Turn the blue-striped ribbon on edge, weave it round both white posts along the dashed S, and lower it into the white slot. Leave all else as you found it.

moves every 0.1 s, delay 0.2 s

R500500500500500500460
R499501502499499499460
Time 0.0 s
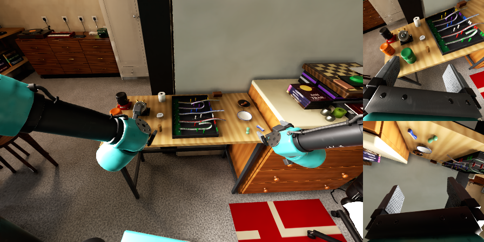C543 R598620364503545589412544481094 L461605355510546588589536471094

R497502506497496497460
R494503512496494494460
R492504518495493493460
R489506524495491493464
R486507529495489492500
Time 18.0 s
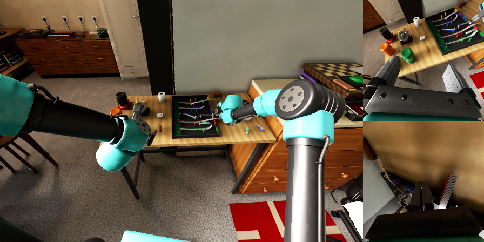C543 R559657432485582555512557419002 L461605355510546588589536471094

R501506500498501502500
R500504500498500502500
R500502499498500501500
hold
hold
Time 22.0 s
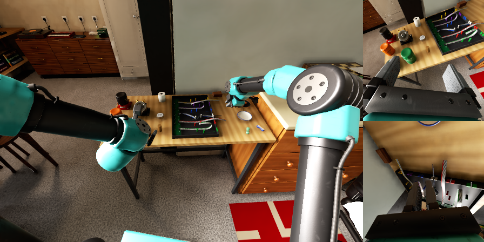C543 R569632425481587546501547412013 L461605355510546588589536471094

hold
hold
hold
hold
hold
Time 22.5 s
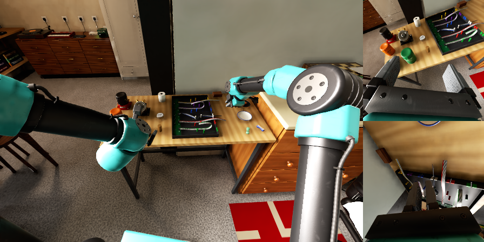C543 R569632425481587546501547412013 L461605355510546588589536471094

done
